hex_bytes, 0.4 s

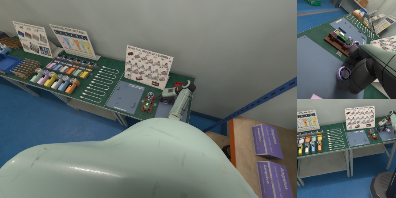R 149 819 454, 0 100 0, -95 0 31, 42, tips 20 25 149, 31 87 150, 8 87 150, -13 49 74. Base. Head 19 60. Camera 1649, 0 87 50, 100 0 0

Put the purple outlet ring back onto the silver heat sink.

8007FF6DE800800800C3280080080080080080080080080080080D7DB800800800800800
